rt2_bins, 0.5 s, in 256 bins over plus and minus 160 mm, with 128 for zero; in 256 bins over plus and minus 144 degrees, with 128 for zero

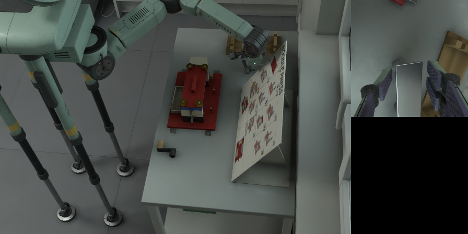R 758 178 59, -14 40 -91, -29 86 42, 51. Base. Camera 840 -1179 1560, -17 57 -80, 98 15 -11

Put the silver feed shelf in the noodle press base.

0 128 129 125 128 128 128 197 128 128 128
